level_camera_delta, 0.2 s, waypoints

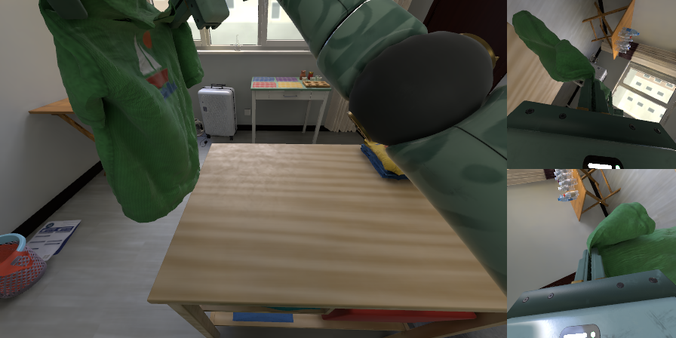R -163 -22 459, -76 43 49, 37 90 -21, 3. L -161 -26 203, -42 53 74, -31 -85 44, 4. Base. Head 0 39. Camera 424, 0 63 78, 100 0 0

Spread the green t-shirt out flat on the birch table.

R501500501500501500497 L500500499499502500496 B500500500 E500495
